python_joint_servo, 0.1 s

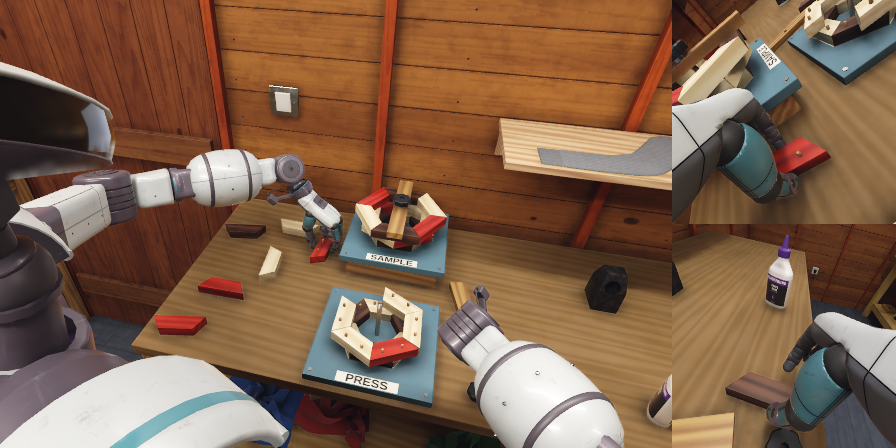R joints 75 59 -87 115 32 -94 143, 645 -350 57, 33 8 -94, 24 -97 1, 32, tips 22 22 153, 22 94 155, 9 54 92. L joints 69 46 -67 74 99 -60 -54, 762 259 25, 0 1 -100, -35 94 0, 20, tips 22 -29 153, 22 -86 155, 9 -54 93. Torso joints 558. Base. Camera 3 -376 839, 63 49 -60, 62 -78 1
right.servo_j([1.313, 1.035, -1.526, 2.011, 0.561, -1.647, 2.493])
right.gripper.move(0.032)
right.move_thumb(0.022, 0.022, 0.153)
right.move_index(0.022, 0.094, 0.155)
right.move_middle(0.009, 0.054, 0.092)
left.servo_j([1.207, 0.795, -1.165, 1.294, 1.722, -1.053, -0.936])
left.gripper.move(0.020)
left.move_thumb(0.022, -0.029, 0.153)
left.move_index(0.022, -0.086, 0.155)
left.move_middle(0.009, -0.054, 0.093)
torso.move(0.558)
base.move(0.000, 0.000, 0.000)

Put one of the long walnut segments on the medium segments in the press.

right.servo_j([1.312, 1.035, -1.526, 2.012, 0.561, -1.647, 2.493])
right.gripper.move(0.033)
right.move_thumb(0.022, 0.021, 0.153)
right.move_index(0.021, 0.095, 0.155)
right.move_middle(0.009, 0.055, 0.092)
left.servo_j([1.219, 0.804, -1.159, 1.312, 1.720, -1.068, -0.918])
left.gripper.move(0.003)
left.move_thumb(0.024, -0.053, 0.147)
left.move_index(0.026, -0.063, 0.148)
left.move_middle(0.009, -0.053, 0.089)
